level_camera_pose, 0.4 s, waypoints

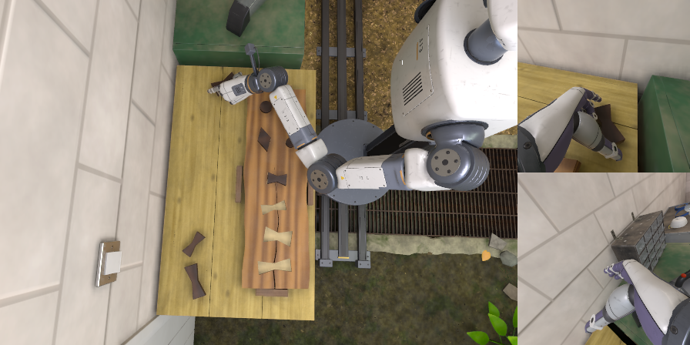R -30 694 627, -83 45 -33, -38 -1 93, 96, tips 15 -12 123, 21 106 124, 4 106 125, -13 107 122, -28 104 102. L -108 1085 498, -30 81 51, 86 0 51, 72, tips 15 12 123, 15 -106 123, 6 -44 74, -10 -40 66, -21 -40 59. Base. Camera 1974, 1 98 17, 100 -1 0
R493674407417545467462499593096t500500500i500500500m500500500r500500500l500500500 L473771375470581551586500551072t500500500i500500500m500500500r500500500l500500500 B500500500

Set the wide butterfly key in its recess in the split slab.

L473773374470581551586500551054t500489502i500514502m500500499l500500499
